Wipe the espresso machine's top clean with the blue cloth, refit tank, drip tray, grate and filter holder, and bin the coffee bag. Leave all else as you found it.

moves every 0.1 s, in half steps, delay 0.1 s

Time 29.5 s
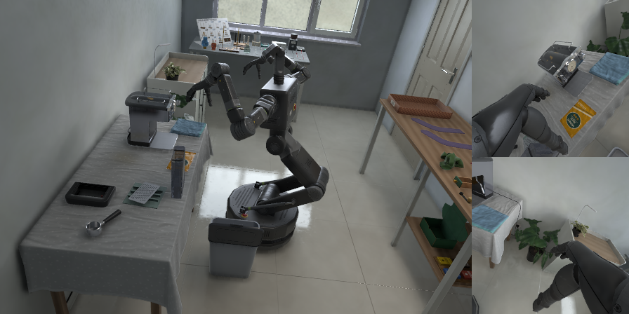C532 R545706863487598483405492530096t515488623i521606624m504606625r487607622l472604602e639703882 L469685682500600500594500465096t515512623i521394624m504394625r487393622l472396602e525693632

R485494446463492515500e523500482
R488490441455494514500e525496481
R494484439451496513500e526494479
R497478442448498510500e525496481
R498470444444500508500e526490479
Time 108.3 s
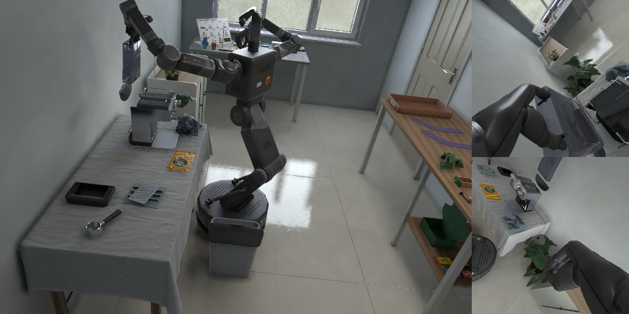C532 R524664882500600500407500464000t514543622i522551626m504550626r488551622l472553610e612646871 L372633735481598500494499400092t515507624i524396625m506402626r490457556l478458550e429630679

Le514474490
Le513472492
Le516474491
Le515474493
hold
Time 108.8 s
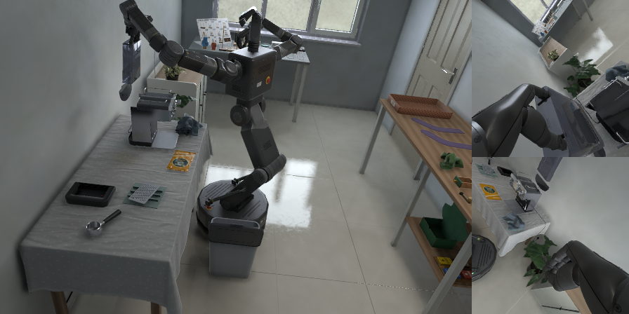C532 R524664882500600500407500464000t514543622i522551626m504550626r488551622l472553610e612646871 L373633735481598500494499400092t515507624i524396625m506402626r490457556l478458550e433623677

hold
hold
L502504501499498502500
L504514499499496502500
L505528498500494500500e508514477
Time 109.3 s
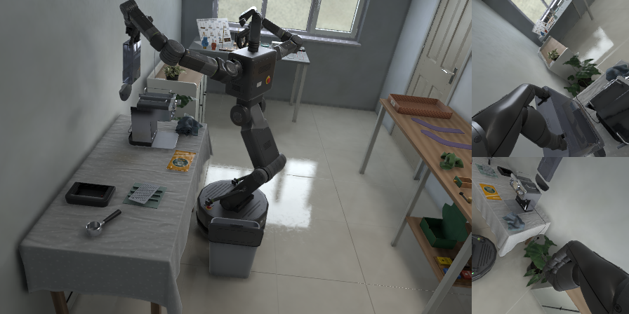C532 R524664882500600500407500464000t514543622i522551626m504550626r488551622l472553610e612646871 L373634735481598500495499400092t515507624i524396625m506402626r490457556l478458550e433623676

L503540497500492500500e509520474
L503552497500492500500e508528471
L501562498500492500500e508532471
L498562499499494502500e507530475
Rt501502500 L498558499499496502500e508528477
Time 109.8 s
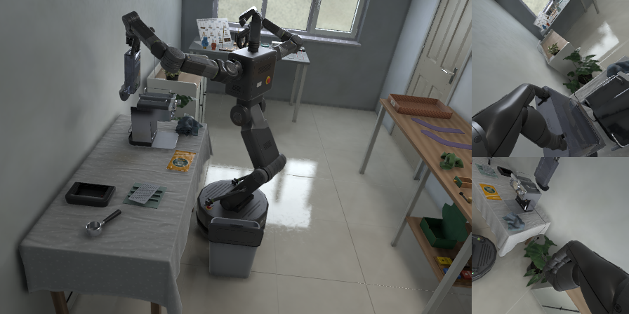C532 R524664882500600500407500464000t514543622i522551626m504550626r488551622l472553610e612646871 L373651734481598498502499400092t515507624i524396625m506402626r490457556l478458550e435631668

L497548501e503522486
L499534502e503514491
L502522501t500464501
Ri499497499 L502512501
L502502501
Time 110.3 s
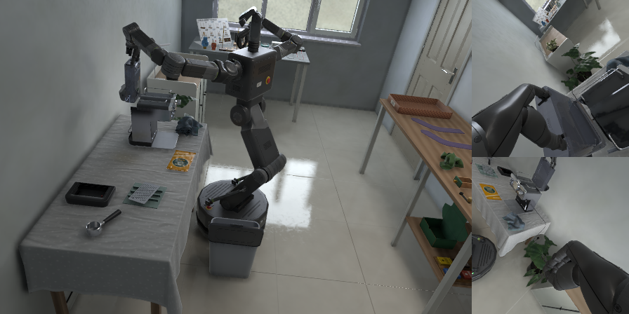C532 R524664882500600500407500464000t514543623i522551626m504550626r488551622l472553610e612646871 L372661734481598498503499400092t515507624i524396625m506402626r490457556l478458550e436635666

hold
L502494501
hold
L502496501
L502504501
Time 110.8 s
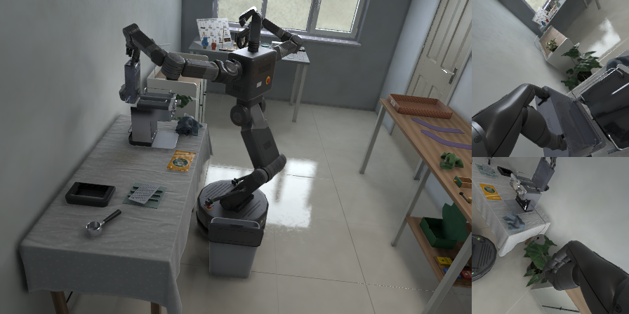C532 R524664882500600500407500464000t514543623i522551626m504550626r488551622l472553610e612646871 L372662734481598498503499400092t515507624i524396625m506402626r490457556l478458550e436636666

L502516501
L502530501501498498500
L504544501
L504562501501500498500
L503576499501500498500
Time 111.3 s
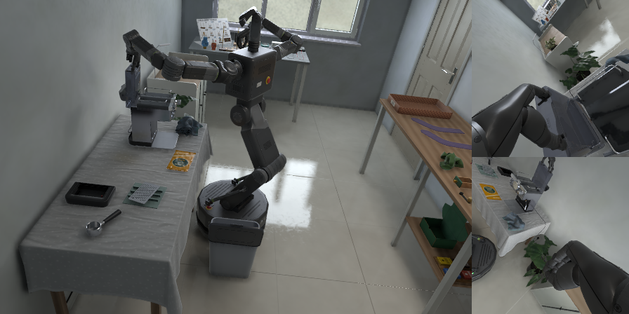C532 R524664882500600500407500464000t514543623i522551626m504550626r488551622l472553610e612646871 L372673734483599498504499400092t515507624i524396625m506402626r490457556l478458550e437640664

L503582499501500496500
L504584501e499516496
L504584501501500498500e499514497
L504582501499500496500e497514501
Ri500498499 L504576499e494514504
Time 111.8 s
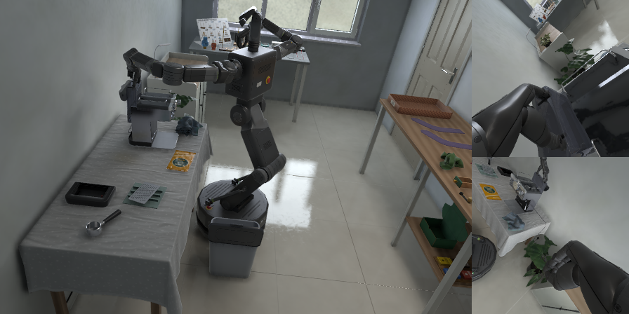C532 R524664882500600500407500464000t514543623i522551626m504550626r488551622l472553610e612646871 L373697734487599499504499400092t515507624i524396625m506402626r490457556l478458550e437645663

Rt501501499 L504564501501500498500
L504552501
L504542501
L504530499
L504522499
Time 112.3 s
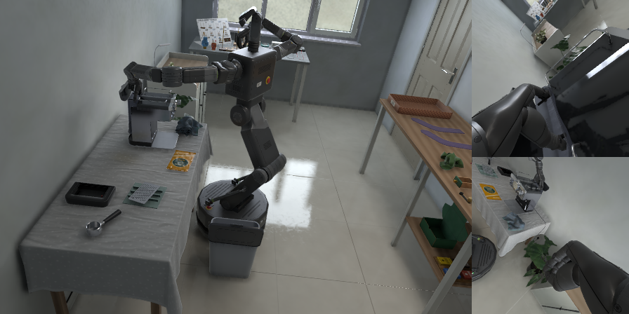C532 R524664882500600500407500464000t514543622i522551625m504550626r488551622l472553610e612646871 L373712734488599499504499400092t514507624i524396625m506402626r490457556l478458550e436648663

L504518499
L504514501501500504500
L504510501
L504512499499500504500
L502514501
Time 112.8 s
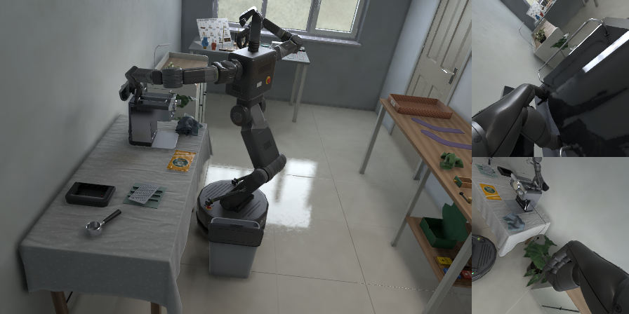C532 R524664882500600500407500464000t514543622i522551625m504550626r488551622l472553610e612646871 L374716734485599500504500400092t514507624i524397625m506403626r490457556l478458550e436650663

Rt501502500i499497499 L498516499497500501500
L498516499
hold
Lt503464501i499512503m500513500
hold
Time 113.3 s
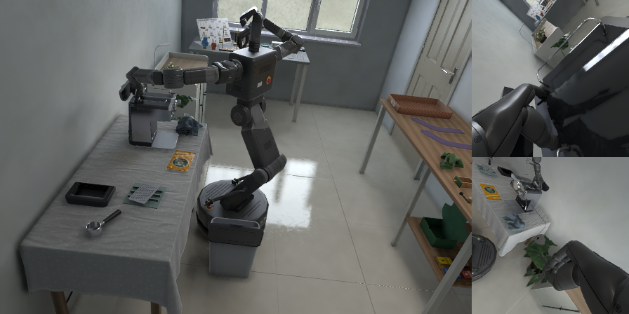C532 R524664882499600500407500464000t514543622i521551626m504550626r488551622l472553610e612646871 L374716735485599500504501400092t513507624i524397625m506403626r490457556l478458550e436650663

L498514499
L498508499497500497500
L496502499498500495500
L496496501498500495500
L496490501498500493500
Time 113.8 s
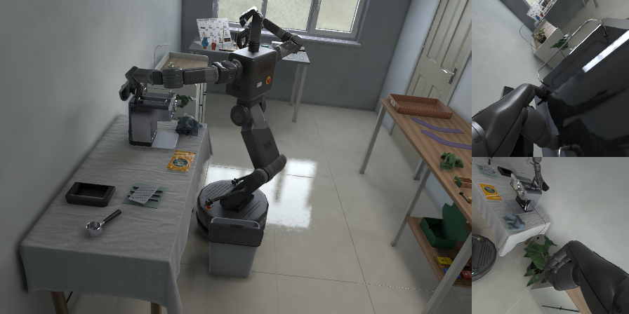C532 R524664882500600500407500464000t514543623i521551626m504550626r488551622l472553610e612646871 L374716734487599500503500400092t514507624i524397625m507403626r490457556l478458550e436650663

L497486501498500493500
L497480501498500495500
L499476502499500496500
L500476500499500496500
Rt501501499 L502484501
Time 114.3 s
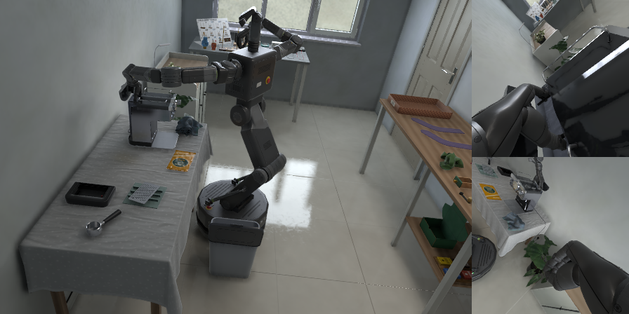C532 R524664882500600500407500464000t514543623i521551626m504550626r488551622l472553610e612646871 L373713734493600499503499400092t515506624i524397625m506402626r490457556l478458550e434649665

Ri500498499
hold
Ri500498500
hold
Rt500501500 L502496501501500498500
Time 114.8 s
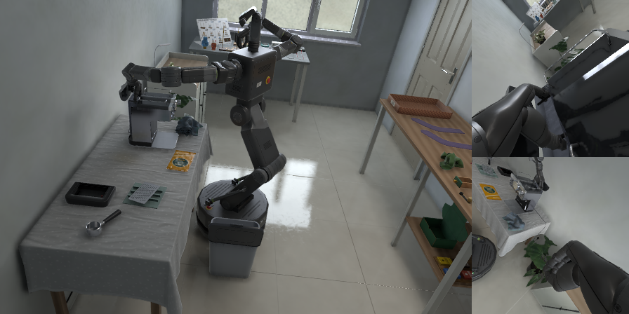C532 R524664882500600500407500464000t514542622i522551626m504550626r488551622l472553610e612646871 L374712734493600499503499400092t515506624i524397625m506402626r490457556l478458550e434649665

L502498501
Rt501502500 L502502501
Rt501502500 L502506501499500502500
L502510501
L504512499499500504500
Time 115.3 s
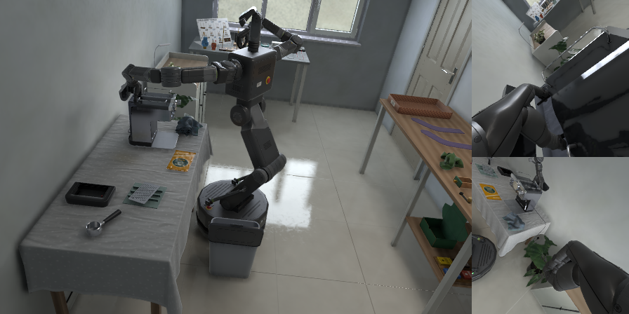C532 R524664882500600500407500464000t513542623i522551626m504550626r488551622l472553610e612646871 L374715734494600499503499400092t515506624i524397625m506402626r490457556l478458550e434649665

L504510499
L502508501501500503500e499496502
Ri500498499 L502504501501500503500
L502500501
L502498501499500502500
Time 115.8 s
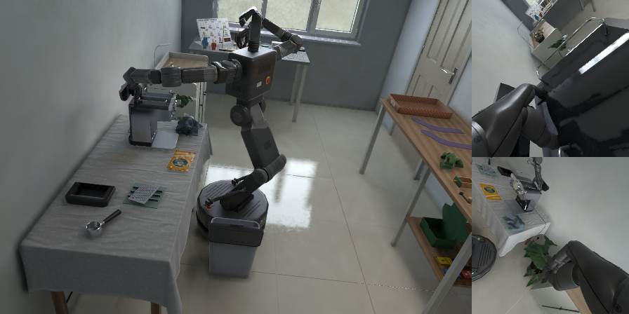C532 R524664882500600500407500464000t513542623i522549625m504550626r488551622l472553610e612646871 L374718734492600499503499400092t515506624i524396625m506402626r490457556l478458550e434649665

hold
hold
L500502500t501473502i499509503m500511500
Lt500491502i500503501m500504500
Lt500501500i500499500m500499500
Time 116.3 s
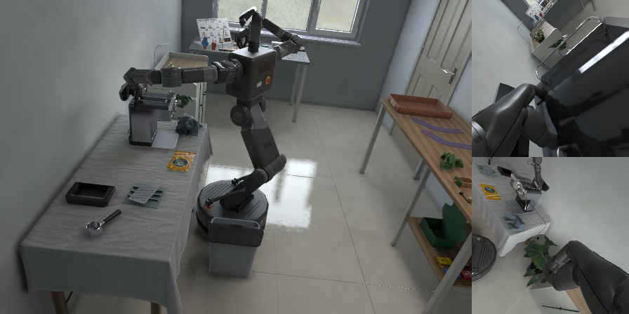C532 R524664882500600500407500464000t513542623i522549625m504550626r488551622l472553610e612646871 L374719734491600499503499400093t515507624i524396625m506402626r490457556l478458550e434649665

Lt500501500i500499500m500499500
Lt500501500i500499500m500498500
Lt500501500m500498500
Rt500502499i500501500 Lt501502499m500496500
Lt501502499
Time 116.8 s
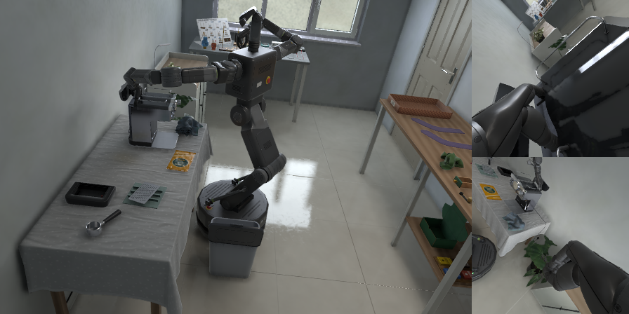C532 R524664882500600500407500464000t513541623i522549625m504550626r488551622l472553610e612646871 L374719734491600499503499400096t514511623i523395625m506399626r490457556l478458550e434649665

hold
Lt500501500
Rt501502499 Li501498499
hold
hold
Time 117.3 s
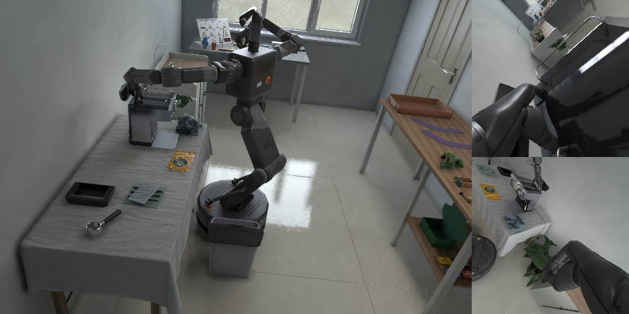C532 R524664882500600500407500464000t513541622i522548625m504550626r488551622l472553610e612646871 L374719734491600499503499400096t515513623i523396625m506397626r490457556l478458550e434649665

hold
Lt500499500i502496498
hold
Li502495498
Lt500498500
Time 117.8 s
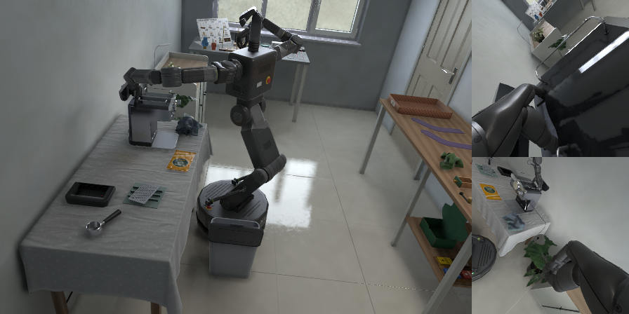C532 R524664882500600500407500464000t513541622i522548625m504550625r488551622l472553610e612646871 L374719734491600499503499400096t515513622i524397625m506397626r490457556l478458550e434649665

Lt500497501i501495498
Lt500495502i501495498
Rt500502499 Lt500494502i501495498
Lt501493502i500495498
hold
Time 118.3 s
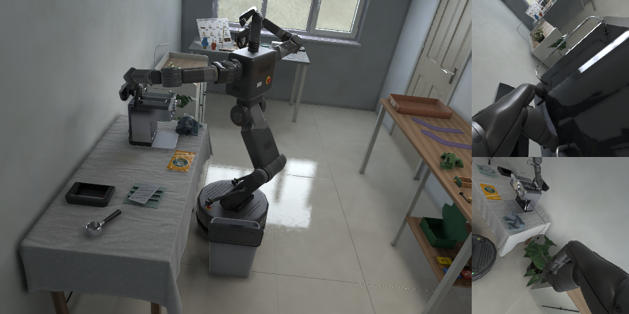C532 R524664882500600500407500464000t513541622i522548625m504550625r488551622l472553610e612646871 L374719734491600499503499400096t515510623i525394624m506397626r490457556l478458550e434649665

Lt501495501
Ri501502501 Lt501495501
hold
Li500499499
Lt501496501
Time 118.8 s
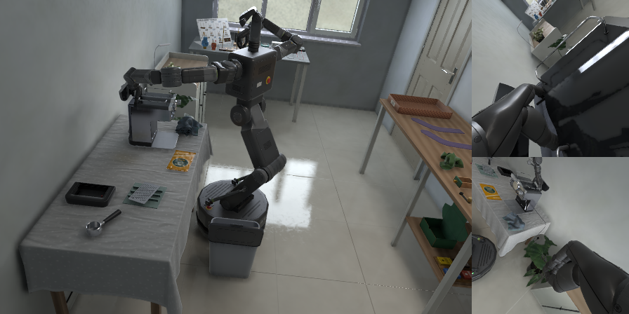C532 R524664882500600500407500464000t513542622i523550626m504550625r488551622l472553610e612646871 L374719734491600498503499400096t515507624i524393624m506397626r490457556l478458550e434649665

Rt500501500i499499500 Li501500500
hold
Rt500502500
Li501500500
Ri500498499 Lt501496501
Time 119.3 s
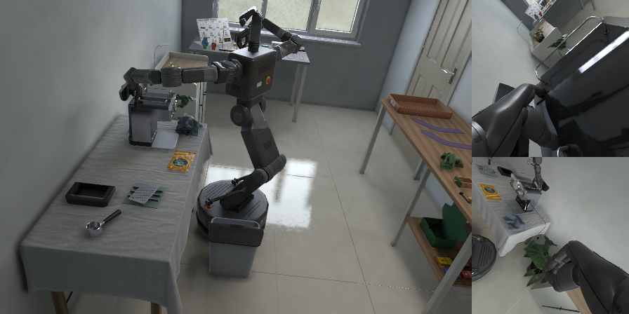C532 R524664882500600500407500464000t513542622i522551626m504550626r488551622l472553610e612646871 L374719734491600498503499400096t515507624i524393624m506397626r490457556l478458550e434649665

hold
Li500501500
hold
Rt500502500
hold
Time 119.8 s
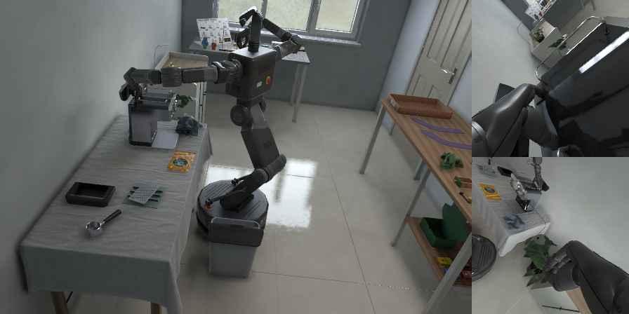C532 R524664882500600500407500464000t513542622i522550625m504550626r488551622l472553610e612646871 L374718734491600499503499400096t515508624i524394624m506397626r490457556l478458550e434649665

hold
Lt501495501
Li501501500
Ri499498499
hold
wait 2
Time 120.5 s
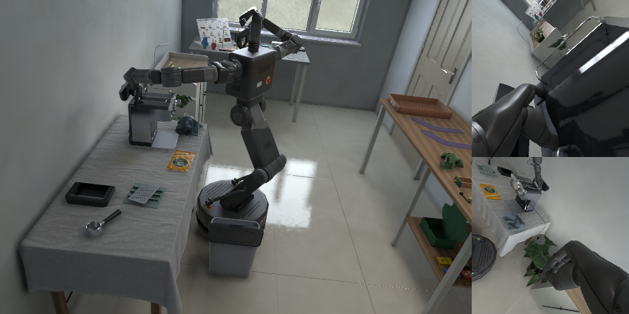C532 R524664882500600500407500464000t513543623i522551625m504551626r488551622l472553610e612646871 L374718734491600499503499400096t516509624i524395625m506397626r490457556l478458550e434649665

Lt501494502
Ri499497499 Lt501493502
Rt501502500
Li501499500
hold
hold
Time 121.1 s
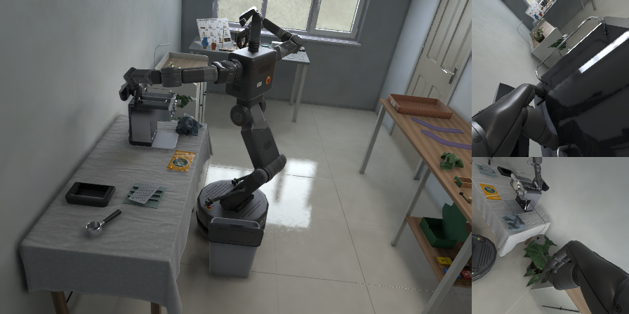C532 R524664882500600500407500464000t513543623i521551625m504551626r488551622l472553610e612646871 L374719734491600499503499400096t516509624i524395625m506397626r490457556l478458550e434649665

Lt500493501
hold
hold
Lt500495501
Li500502501
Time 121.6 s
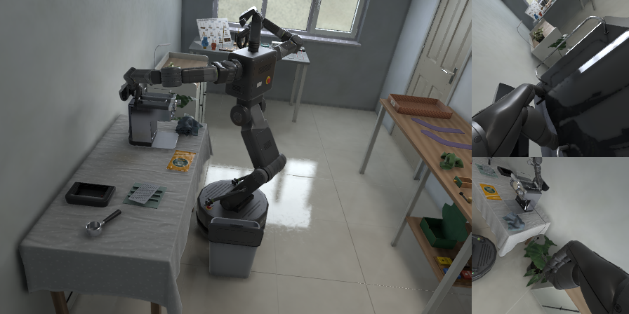C532 R524664882500600500407500464000t513543623i521551625m503551626r488551622l472553610e612646871 L374719734491600498503499400096t515506624i524393624m506397626r490457556l478458550e434649665

L499490502501500503500t500496501
L496470501502504507500t500497501
L494448500502506511500i500502501
L494436500502506513500t500499500
Rt500502499 L498432499500504519500t500506499i500499500m500499500r500502502l500501501
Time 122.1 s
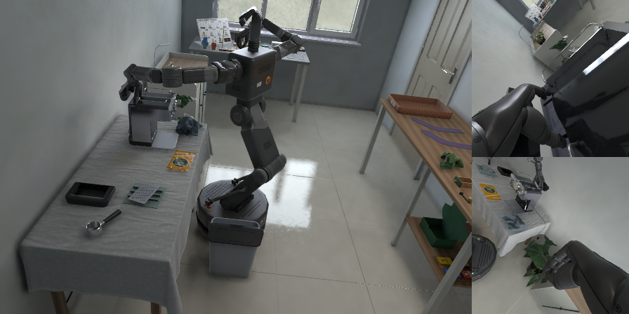C532 R524664882500600500407500464000t513543623i521551625m503551626r488551622l472553610e612646871 L373710734484599500500500400093t516504625i524396625m506396626r490457556l478458550e436648663

L501424498500502525500t500508498m500498499r500502506l501502505
L498416499500500530500r500501505l500502504
L489416501500500530500r500500503l501501506
L470428502502500524500m500499500r500500502
L442458501502500513500r500500502l501500504e485480520
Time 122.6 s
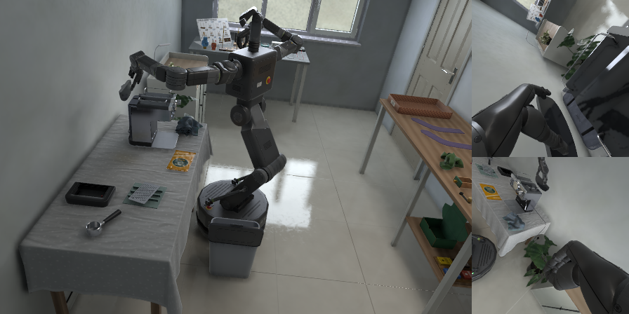C532 R524664882500600500407500464000t513543623i521551625m503551626r488551622l472553610e612646871 L369689734460592501499500400096t516512623i524394624m507394625r490459562l479461557e441647657

L423482503500500506500r500500502l500500502
L416496503r500500502
L425510504r500500502
L442528501r500500502
L464540500
